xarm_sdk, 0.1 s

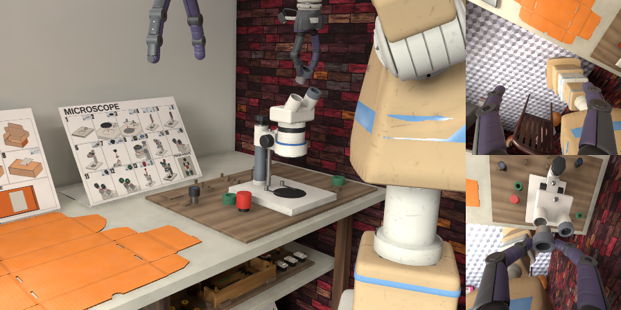R 275 -281 386, 4 -12 -99, -36 -93 10, 31, tips 0 -24 146, 0 24 146. L 350 291 438, 0 0 -100, 0 -100 0, 126, tips 0 75 146, 0 -74 147. Base. Camera 47 904 452, 33 -91 -24, -94 -34 1
right.set_servo_cartesian([274.9, -281.1, 385.9, 174.1, -4.4, -21.0])
right.set_gripper_position(209)
right.move_thumb(0.0, -23.8, 145.6)
right.move_index(0.0, 23.7, 146.3)
left.set_servo_cartesian([350.2, 291.3, 437.8, -180.0, 0.1, 0.0])
left.set_gripper_position(850)
left.move_thumb(0.0, 74.6, 146.0)
left.move_index(0.0, -74.1, 146.5)
base.move(0.0, 0.0, 0.0)

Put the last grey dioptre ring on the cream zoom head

right.set_servo_cartesian([273.3, -275.9, 366.9, 172.7, -2.9, -16.1])
right.set_gripper_position(112)
right.move_thumb(0.0, -6.9, 139.6)
right.move_index(0.0, -1.0, 137.4)
left.set_servo_cartesian([350.3, 291.2, 437.8, -180.0, 0.1, 0.0])
base.move(0.1, 0.1, 0.0)
